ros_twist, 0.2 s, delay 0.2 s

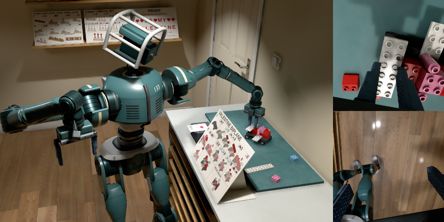R 331 -380 417, 0 0 -100, -2 -100 0, 110. L 81 737 92, 1 0 -100, 96 29 0, 25. Base. Camera 1366 -686 1136, -75 48 -46, 53 85 1

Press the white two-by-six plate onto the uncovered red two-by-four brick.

right_twist: {linear: {x: 0.000, y: 0.000, z: 0.000}, angular: {x: 0.00, y: 0.00, z: 0.00}}
right_gripper: {position: 0.110}
left_twist: {linear: {x: 0.000, y: 0.000, z: 0.000}, angular: {x: 0.00, y: 0.00, z: 0.00}}
left_gripper: {position: 0.040}
cmd_vel: {linear: {x: 0.000, y: 0.000}, angular: {z: 0.00}}
